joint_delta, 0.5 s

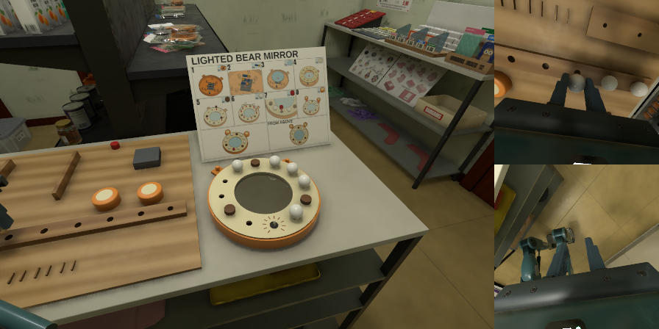R joints 125 80 -109 130 -76 98 54, 316 -316 157, 0 0 -100, -6 -100 0, 30. L joints 97 114 -96 107 -92 92 24, 241 575 70, 0 -1 -100, -51 86 0, 28. Torso joints 310. Base. Head 17 39. Camera 111 25 449, 74 23 -63, 30 -96 0

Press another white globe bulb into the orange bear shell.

R500500500500500500500500 L516412511653527528741472 B500500500 E500500
